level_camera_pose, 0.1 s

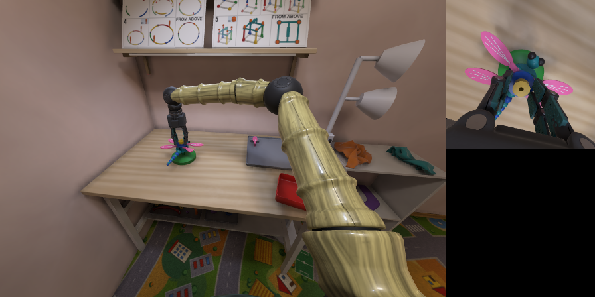R -232 407 708, 0 100 -1, 100 0 2, 41. Base. Head -19 33. Camera 531, 0 55 84, 100 0 0
R442602427500600499600500502041 B500500500 E500500

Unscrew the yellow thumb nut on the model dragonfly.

R442602427501600499591499459041 E501500
